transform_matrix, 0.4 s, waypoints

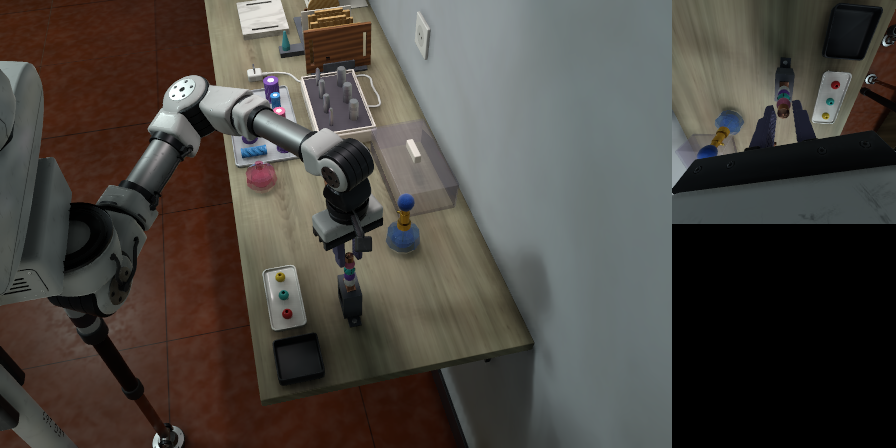R 662 16 161, 1 1 -100, -95 -30 -1, 24. Camera 521 -637 1020, 12 64 -76, 98 -21 -3
matrix: 0.299 -0.954 0.008 0.662 -0.954 -0.298 0.005 0.016 -0.003 -0.009 -1.000 0.161; gripper: 0.024

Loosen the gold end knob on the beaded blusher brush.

matrix: -0.580 -0.815 0.004 0.662 -0.815 0.580 0.003 0.016 -0.005 -0.002 -1.000 0.161
